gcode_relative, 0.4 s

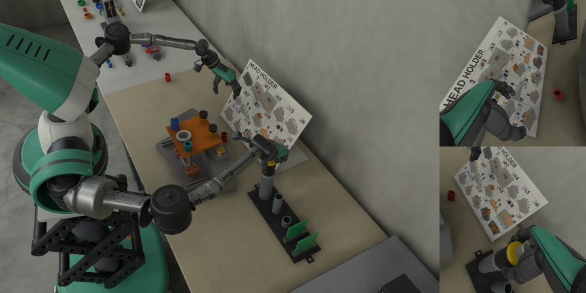R 660 -156 194, 0 0 -100, 76 65 0, 42, tips 15 19 125, 24 76 126, 6 75 126, -10 40 66, -22 39 59. L 633 278 173, 0 0 -100, -81 58 0, 68, tips 15 -5 124, 24 -89 126, 6 -88 126, -10 -40 66, -21 -38 59. Base. Camera 276 -881 1168, 18 65 -74, 96 -28 -1

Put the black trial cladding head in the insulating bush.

T1 G91 G1 X0.4 Y0.2 Z2.1 A0.0 B0.0 C0.0 S22.5
T1 M100 (thumb) 3.0 31.9 -11.9
T1 M100 (index) -1.7 -18.4 -5.0
T1 M100 (middle) -0.3 -17.8 -6.6
T1 M100 (ring) 0.0 0.5 -4.8
T1 M100 (little) 0.8 0.0 -2.7
T2 G91 G1 X0.0 Y0.0 Z0.0 A0.0 B0.0 C0.0 S68.1
